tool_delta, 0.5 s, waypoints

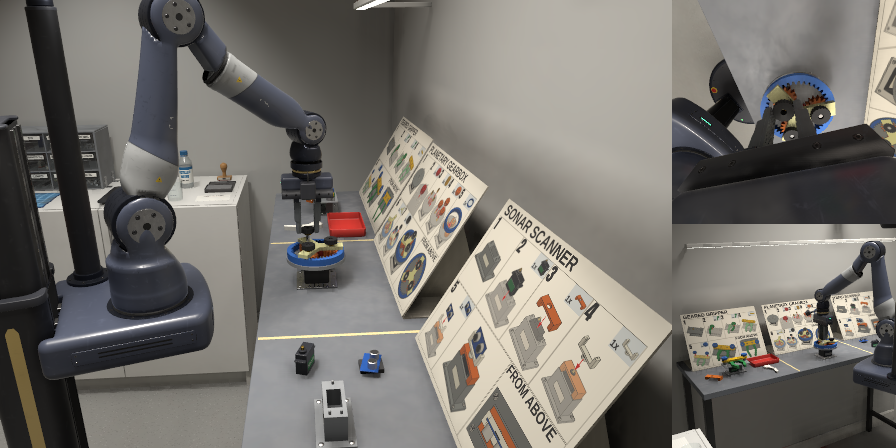R -69 410 1139, -1 100 0, 99 1 12, 29. Base. Camera 529, 0 33 94, 100 1 0

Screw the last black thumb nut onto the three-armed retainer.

R499500511500500500491 B500500500
